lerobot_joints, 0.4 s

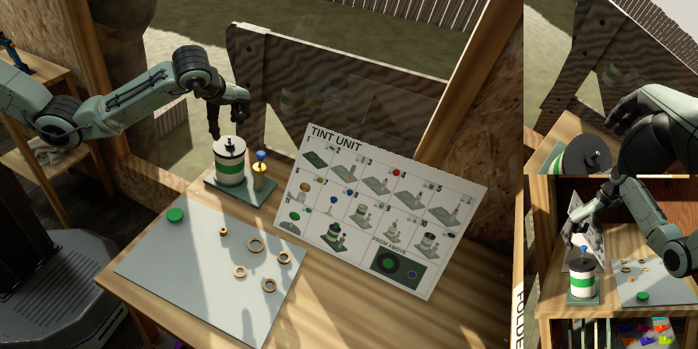R joints -23 41 82 32 -98 -45, 638 370 210, 1 3 -100, 17 98 3, 69, tips 20 11 149, 31 99 150, 8 99 150, -13 48 80. Torso joints 626. Camera 1011 -292 770, -26 67 -70, 91 41 5
{"j1.pos": -23.4, "j2.pos": 41.5, "j3.pos": 81.6, "j4.pos": 31.5, "j5.pos": -97.9, "j6.pos": -45.2, "grip.pos": 60, "thumb_x.pos": 19.5, "thumb_y.pos": 10.7, "thumb_z.pos": 148.9, "index_x.pos": 31.2, "index_y.pos": 98.7, "index_z.pos": 150.0, "middle_x.pos": 8.4, "middle_y.pos": 99.1, "middle_z.pos": 149.7, "ring_x.pos": -13.4, "ring_y.pos": 48.4, "ring_z.pos": 79.8, "t1.pos": 626.3}

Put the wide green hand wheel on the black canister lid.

{"j1.pos": -17.9, "j2.pos": 35.9, "j3.pos": 91.1, "j4.pos": 34.4, "j5.pos": -103.7, "j6.pos": -46.8, "grip.pos": 56, "thumb_x.pos": 19.8, "thumb_y.pos": 13.5, "thumb_z.pos": 148.9, "index_x.pos": 31.1, "index_y.pos": 98.1, "index_z.pos": 149.9, "middle_x.pos": 8.6, "middle_y.pos": 97.6, "middle_z.pos": 149.6, "ring_x.pos": -13.4, "ring_y.pos": 48.8, "ring_z.pos": 79.5, "t1.pos": 626.5}
